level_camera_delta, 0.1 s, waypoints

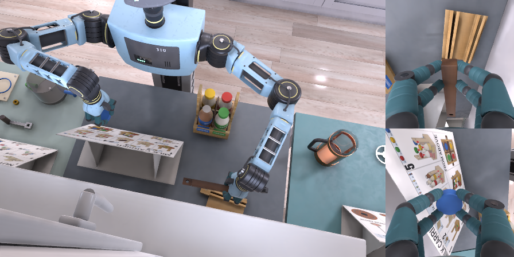R -295 985 446, 1 100 0, 45 -1 89, 19, tips 19 -18 129, 19 17 130, -19 17 130, -19 -18 130. L 150 1118 215, -19 98 3, -22 -1 -98, 17, tips 18 16 129, 19 -17 129, -19 -16 130, -19 17 130. Base. Camera 1286, 1 93 37, 100 -1 0

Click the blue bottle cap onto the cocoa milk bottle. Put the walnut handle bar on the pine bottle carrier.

R499500500500500500486t498522490i503462475m503464477r503538474 L520448575500502500485t500477488i500538477m500537476r500461476 B500499500
